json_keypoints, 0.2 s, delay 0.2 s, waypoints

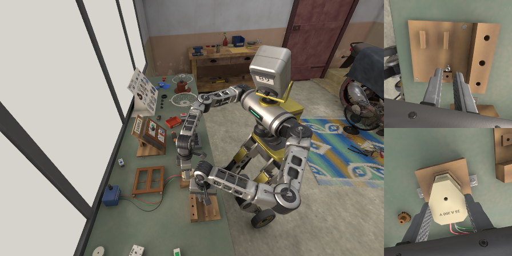R 522 68 78, 0 1 -100, 27 96 1, 50. L 496 220 54, 0 0 -100, 90 -44 0, 18. Base. Camera 651 597 808, -23 -74 -63, -94 34 -5
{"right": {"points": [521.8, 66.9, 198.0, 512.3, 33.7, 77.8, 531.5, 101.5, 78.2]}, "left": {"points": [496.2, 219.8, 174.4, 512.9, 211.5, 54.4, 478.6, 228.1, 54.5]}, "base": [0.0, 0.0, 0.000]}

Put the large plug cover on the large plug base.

{"right": {"points": [521.4, 66.6, 194.4, 513.6, 38.1, 74.2, 529.9, 96.4, 74.6]}, "left": {"points": [495.6, 220.0, 174.5, 512.7, 211.4, 54.5, 478.5, 228.2, 54.5]}}
